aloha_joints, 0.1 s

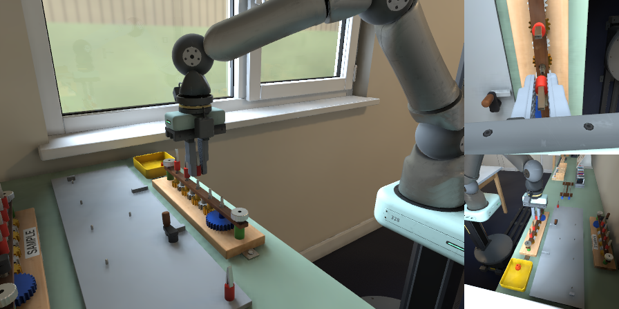R joints 8 35 -20 80 13 67 60, 588 -215 899, 0 0 -100, -100 -1 0, 13. Torso joints 386. Camera 863 333 1143, -52 -79 -33, -84 55 0
[0.146, 0.613, -0.352, 1.389, 0.218, 1.177, 1.041, 0.12, 0.386]

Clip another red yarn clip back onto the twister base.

[0.154, 0.620, -0.352, 1.401, 0.220, 1.158, 1.031, 0.00, 0.386]
